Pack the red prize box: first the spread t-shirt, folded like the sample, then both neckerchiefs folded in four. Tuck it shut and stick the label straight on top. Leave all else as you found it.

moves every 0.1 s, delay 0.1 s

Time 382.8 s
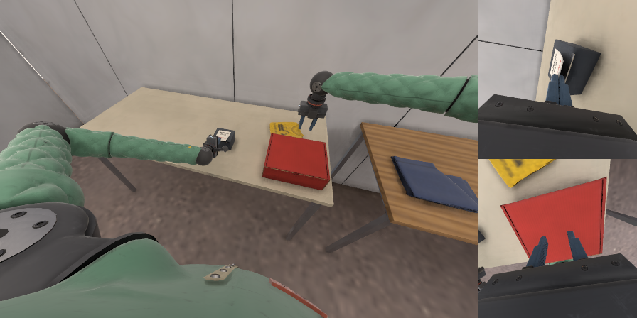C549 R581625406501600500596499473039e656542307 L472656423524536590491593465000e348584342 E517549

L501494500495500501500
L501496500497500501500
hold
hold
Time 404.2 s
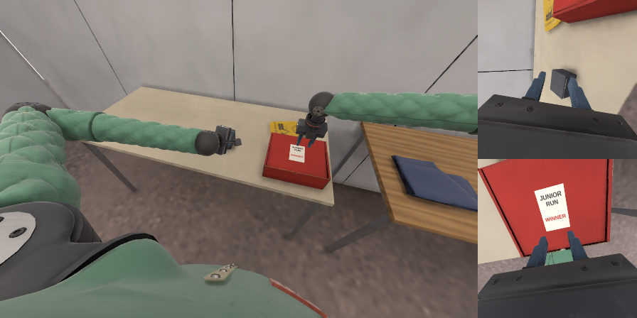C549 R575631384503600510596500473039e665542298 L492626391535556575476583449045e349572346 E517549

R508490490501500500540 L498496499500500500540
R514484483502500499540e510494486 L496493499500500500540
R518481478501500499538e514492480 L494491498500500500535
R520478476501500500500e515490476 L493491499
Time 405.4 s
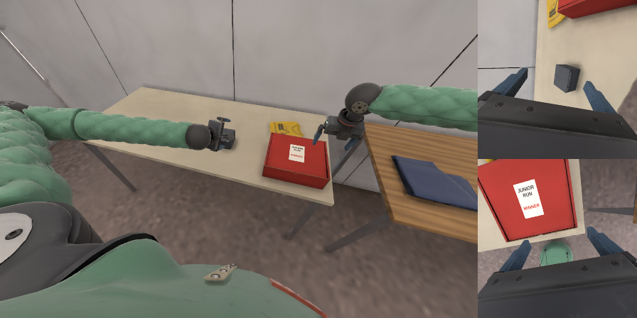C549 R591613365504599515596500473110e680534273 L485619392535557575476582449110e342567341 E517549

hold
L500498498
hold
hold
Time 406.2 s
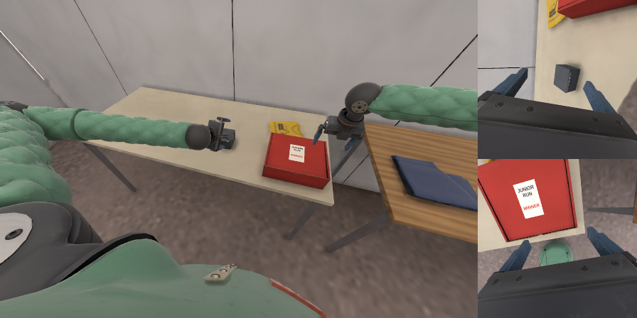C549 R591613365504599515596500473110e680534273 L485619392535557575476582449110e342567341 E517549

hold
hold
hold
hold
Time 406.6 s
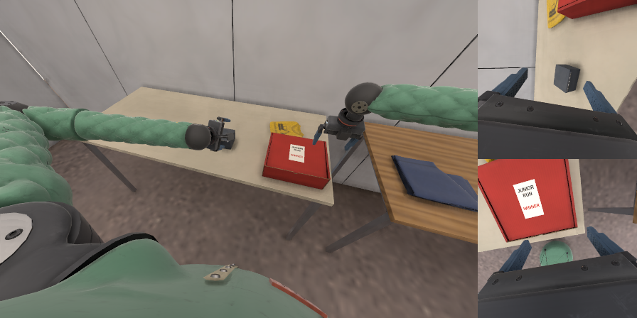C549 R591613365504599515596500473110e680534272 L485619392535557575476582448110e342567341 E517549

done
